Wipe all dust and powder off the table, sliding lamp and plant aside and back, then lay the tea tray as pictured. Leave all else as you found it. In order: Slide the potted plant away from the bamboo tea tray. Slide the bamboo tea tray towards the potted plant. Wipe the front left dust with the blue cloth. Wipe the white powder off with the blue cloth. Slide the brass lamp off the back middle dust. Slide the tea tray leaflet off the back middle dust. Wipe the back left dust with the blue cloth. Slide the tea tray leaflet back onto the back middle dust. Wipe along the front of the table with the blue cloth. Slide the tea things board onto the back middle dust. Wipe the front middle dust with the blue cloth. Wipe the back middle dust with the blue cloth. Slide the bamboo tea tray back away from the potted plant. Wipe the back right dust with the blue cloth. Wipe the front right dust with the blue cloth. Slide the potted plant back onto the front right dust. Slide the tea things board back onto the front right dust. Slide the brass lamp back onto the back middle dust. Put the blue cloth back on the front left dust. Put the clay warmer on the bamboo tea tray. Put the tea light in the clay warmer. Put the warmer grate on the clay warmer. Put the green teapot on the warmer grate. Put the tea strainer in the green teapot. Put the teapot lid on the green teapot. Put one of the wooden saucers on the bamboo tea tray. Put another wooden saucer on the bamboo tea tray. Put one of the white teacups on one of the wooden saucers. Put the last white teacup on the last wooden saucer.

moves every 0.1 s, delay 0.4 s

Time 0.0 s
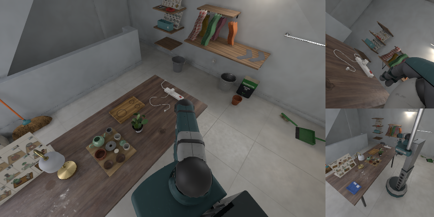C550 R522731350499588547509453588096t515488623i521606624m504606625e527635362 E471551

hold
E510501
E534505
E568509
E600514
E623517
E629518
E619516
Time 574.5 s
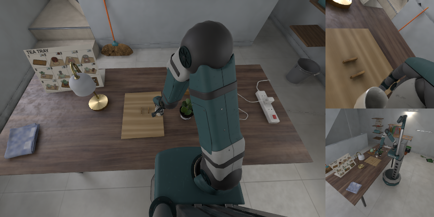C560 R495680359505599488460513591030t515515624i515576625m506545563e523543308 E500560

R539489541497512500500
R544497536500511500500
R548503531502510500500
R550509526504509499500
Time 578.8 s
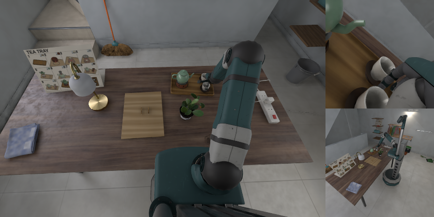C560 R579697414505600499518500598039t514510624i516583626m506544565e562572337 E500560

Rm500500502
hold
R500498501t500493500i500507500
R500489500t500482500i500518499
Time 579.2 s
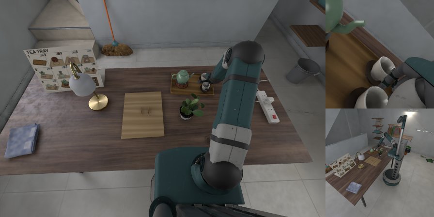C560 R579697414505600499518500598039t515509624i515584626m506544573e562572337 E500560

R500479500t500480499i500520498
R500476500500501501500t500486498
R500478500
R500480500500501501500
R500479500500502501500
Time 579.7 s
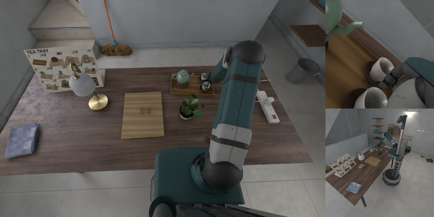C560 R579694414505600499518500598058t515497625i515597626m506544574e561569335 E500560

R500479500500502501500
R500479500500502501500
R501480500500502501500
R501480499500502501500
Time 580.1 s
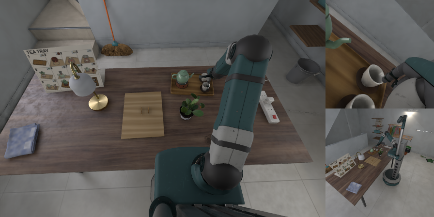C560 R578685414504600499520500598072t515488623i515606624m506544574e560563331 E500560

R500479500
R500480500500501501500
R500482500500501501500
R500485500500501501500
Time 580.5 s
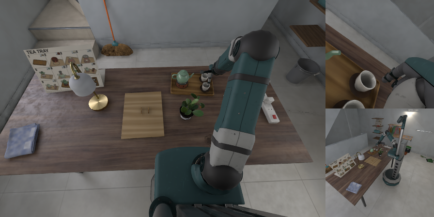C560 R579677414502600499522500597072t515488623i515606624m506544574e560559328 E500560

R500488500500501501500
R500490500
R500492500
R500495500500501500500
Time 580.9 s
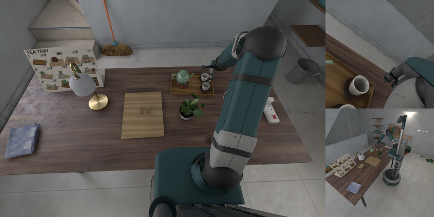C560 R579668414501600500524500597072t515488623i515606624m506544574e558554323 E500560

hold
hold
R500500500500500500500
hold
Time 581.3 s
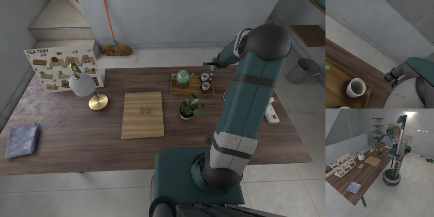C560 R579664414500600500525500597072t515488623i515606624m506544574e558552322 E500560

hold
hold
hold
hold
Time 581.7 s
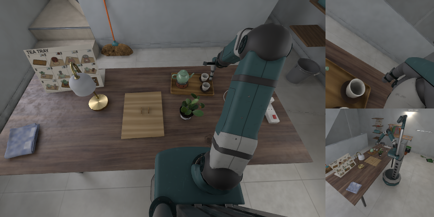C560 R579664414500600500526500597072t515488623i515606624m506544574e558552322 E500560

hold
hold
hold
hold
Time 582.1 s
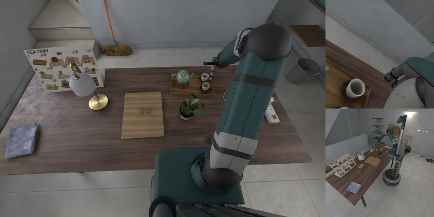C560 R579664414500600500526500597072t515488623i515606624m506544574e558552322 E500560

done
